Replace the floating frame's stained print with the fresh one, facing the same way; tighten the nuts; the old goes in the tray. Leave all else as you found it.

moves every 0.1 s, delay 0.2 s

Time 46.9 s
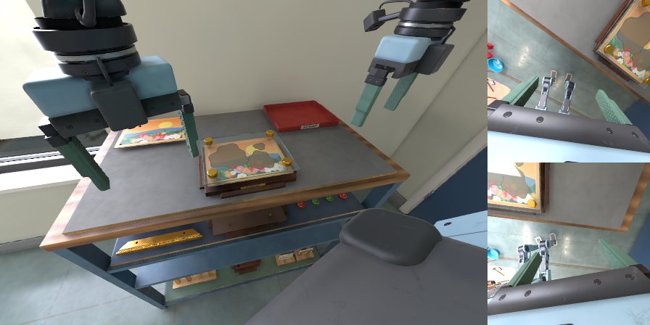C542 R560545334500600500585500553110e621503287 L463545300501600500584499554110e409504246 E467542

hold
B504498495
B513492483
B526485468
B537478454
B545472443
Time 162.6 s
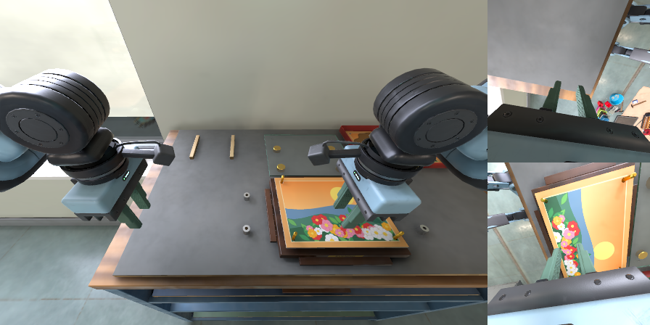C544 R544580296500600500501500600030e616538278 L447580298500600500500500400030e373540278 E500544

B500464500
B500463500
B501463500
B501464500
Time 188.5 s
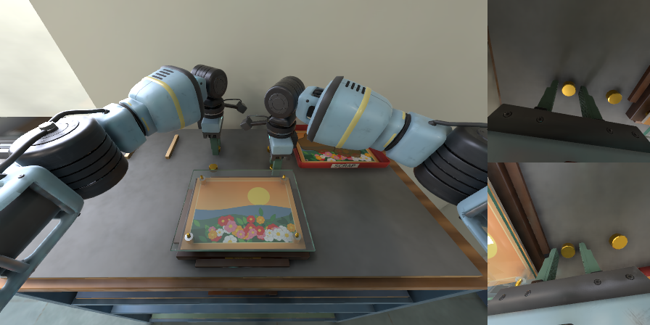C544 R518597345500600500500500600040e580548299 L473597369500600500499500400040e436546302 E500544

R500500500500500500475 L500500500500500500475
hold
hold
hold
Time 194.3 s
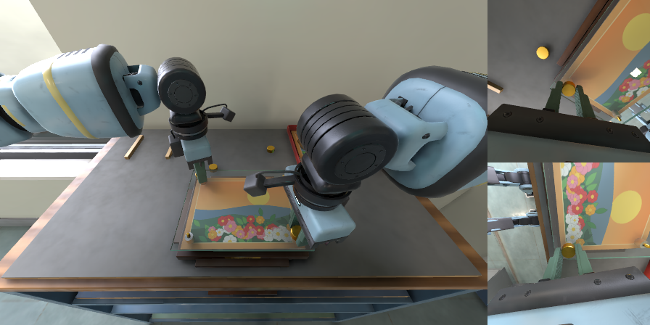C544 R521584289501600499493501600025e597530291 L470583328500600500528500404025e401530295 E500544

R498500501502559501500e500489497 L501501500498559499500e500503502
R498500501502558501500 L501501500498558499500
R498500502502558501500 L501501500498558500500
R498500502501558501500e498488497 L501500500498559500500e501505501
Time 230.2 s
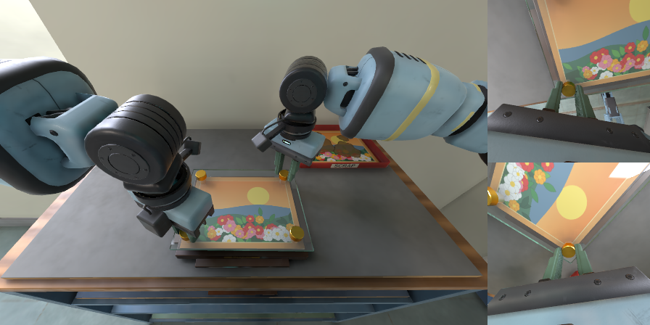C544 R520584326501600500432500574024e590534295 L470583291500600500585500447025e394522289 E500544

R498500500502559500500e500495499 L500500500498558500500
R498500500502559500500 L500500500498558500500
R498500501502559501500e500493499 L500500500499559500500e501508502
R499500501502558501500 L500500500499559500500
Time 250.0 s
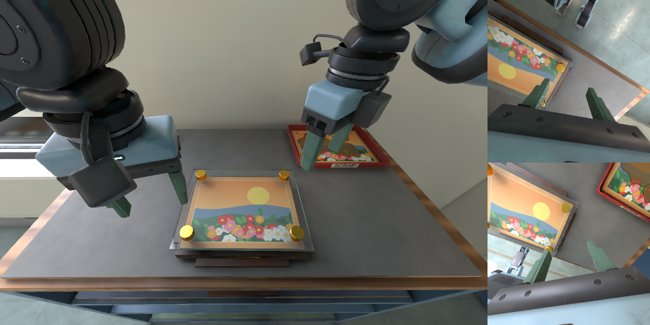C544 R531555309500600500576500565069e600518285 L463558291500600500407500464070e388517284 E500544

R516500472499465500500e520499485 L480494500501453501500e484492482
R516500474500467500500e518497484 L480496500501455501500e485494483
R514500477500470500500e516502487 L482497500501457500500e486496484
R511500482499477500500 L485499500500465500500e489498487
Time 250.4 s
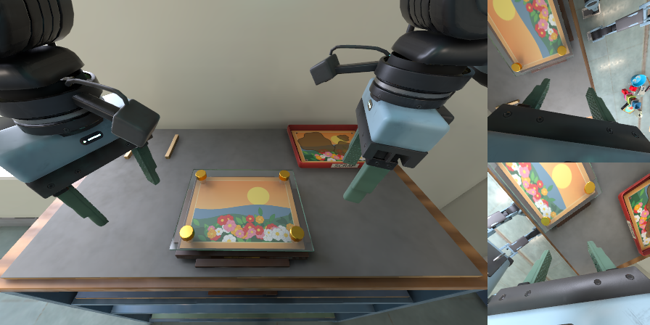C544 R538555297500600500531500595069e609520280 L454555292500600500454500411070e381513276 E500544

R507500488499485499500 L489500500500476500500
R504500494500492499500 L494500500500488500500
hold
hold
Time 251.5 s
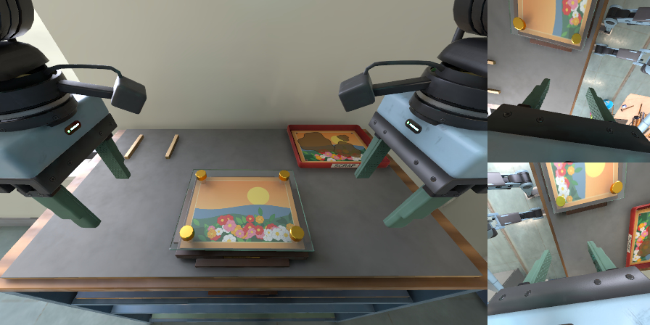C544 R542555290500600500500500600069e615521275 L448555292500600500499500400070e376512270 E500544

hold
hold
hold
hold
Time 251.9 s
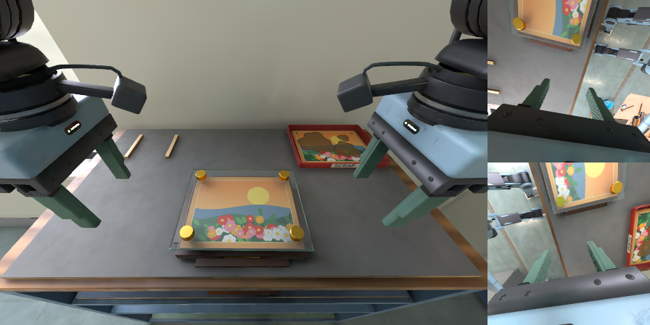C544 R542555290500600500500500600069e615521275 L448555292500600500499500400070e376512270 E500544

hold
hold
hold
hold
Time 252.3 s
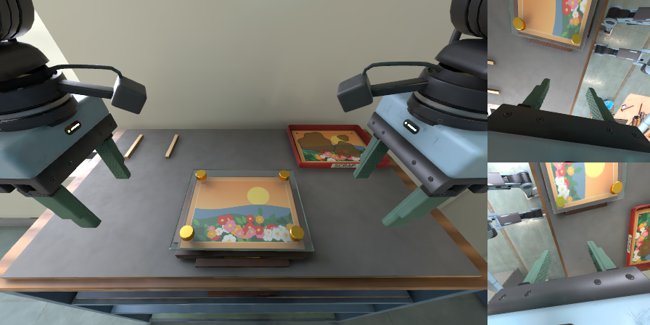C544 R542555290500600500500500600069e615521275 L448555292500600500499500400070e376512270 E500544

done
